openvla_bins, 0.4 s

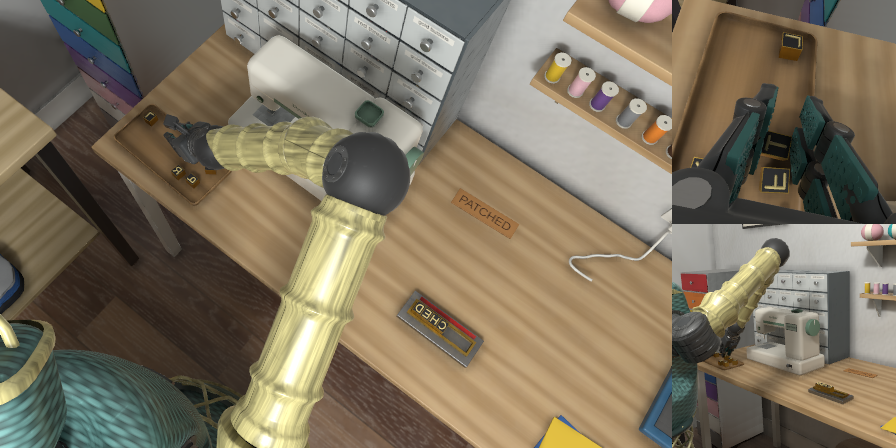R -355 -195 1380, -52 -20 83, 71 -64 29, 23. Camera 1286, 6 -37 -93

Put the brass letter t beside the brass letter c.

137 122 99 128 132 138 32
